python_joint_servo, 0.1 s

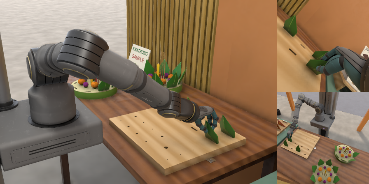R joints 94 68 60 118 -17 -15 -56, 499 -201 50, 41 0 -91, 91 0 41, 6, tips 13 29 104, 18 47 105, 4 48 105. Torso joints 558. Base. Camera -132 -814 507, 48 80 -36, 86 -51 0
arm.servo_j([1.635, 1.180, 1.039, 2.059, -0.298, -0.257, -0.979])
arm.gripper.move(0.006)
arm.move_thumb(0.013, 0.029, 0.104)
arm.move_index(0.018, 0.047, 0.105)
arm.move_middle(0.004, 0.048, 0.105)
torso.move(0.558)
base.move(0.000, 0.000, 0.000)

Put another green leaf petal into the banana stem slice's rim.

arm.servo_j([1.641, 1.161, 1.049, 2.067, -0.289, -0.250, -0.973])
arm.gripper.move(0.000)
arm.move_thumb(0.014, 0.038, 0.102)
arm.move_index(0.017, 0.041, 0.103)
arm.move_middle(0.004, 0.046, 0.104)
